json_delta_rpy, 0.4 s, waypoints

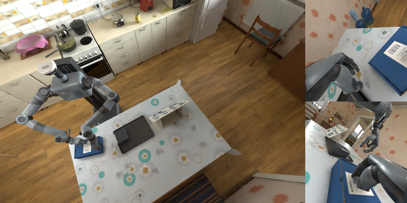R 561 2 102, 19 41 -89, 38 81 45, 0, tips 16 46 119, 24 52 125, 6 49 123, -13 42 59. L 630 175 192, -20 15 -97, -97 11 22, 31, tips 17 -23 124, 26 -70 125, 6 -71 125, -13 -40 67. Base. Camera 936 695 1403, -45 4 -89, 22 97 -7

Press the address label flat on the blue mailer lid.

{"right": {"position": {"x": -0.7, "y": -12.1, "z": -14.0}, "rotation": {"roll": 0.1, "pitch": 0.1, "yaw": 0.1}, "thumb": {"thumb_x": 0.0, "thumb_y": -6.3, "thumb_z": 0.9}, "index": {"index_x": 0.0, "index_y": 1.0, "index_z": 1.0}, "middle": {"middle_x": 0.0, "middle_y": 2.1, "middle_z": 1.1}, "ring": {"ring_x": 0.1, "ring_y": 0.5, "ring_z": -1.6}}, "left": {"position": {"x": 0.3, "y": -1.0, "z": 0.7}, "rotation": {"roll": 0.1, "pitch": 0.1, "yaw": 0.0}, "grip": 0.33, "thumb": {"thumb_x": 0.1, "thumb_y": 0.0, "thumb_z": 0.0}, "index": {"index_x": 0.3, "index_y": -0.3, "index_z": 0.1}, "middle": {"middle_x": 0.0, "middle_y": -0.7, "middle_z": 0.0}, "ring": {"ring_x": 0.0, "ring_y": -0.1, "ring_z": -0.4}}}
